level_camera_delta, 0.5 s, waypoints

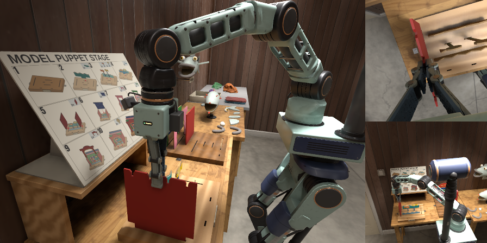R -48 273 382, 0 100 2, 27 -2 96, 3. Base. Camera 448, 1 33 94, 100 -3 0

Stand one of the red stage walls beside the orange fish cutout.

R500502500500500500497
